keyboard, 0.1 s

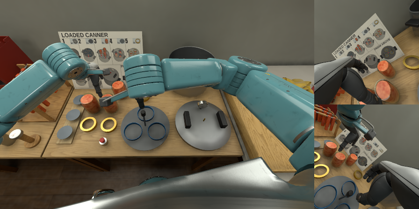R -57 358 271, 0 100 0, -18 0 98, 44, tips 15 18 124, 24 76 125, 7 76 125. L -243 399 374, 0 100 0, 27 0 -96, 86, tips 16 4 125, 24 -98 126, 6 -97 125. Base. Camera 1384, 0 82 57, 100 0 0

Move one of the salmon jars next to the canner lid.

R> f9 L> f8 x1
